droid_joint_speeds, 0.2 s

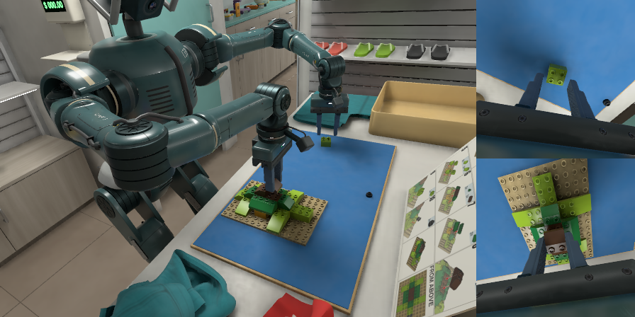R joints 93 21 -95 103 -88 86 -98, 410 -31 101, -1 0 -100, -1 -100 0, 30. L joints 95 67 -105 107 -91 79 -33, 430 335 63, 0 0 -100, -95 -30 0, 40. Torso joints 343. Base. Camera 668 -559 543, -47 70 -53, 86 51 -9

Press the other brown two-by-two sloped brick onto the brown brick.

[-0.03, -0.02, -0.02, -0.02, -0.03, -0.02, -0.01, 1.00, 0.00, 0.00, 0.00, 0.00, 0.00, 0.00, 0.00, 0.63, 0.000, 0.000, 0.000, 0.00]
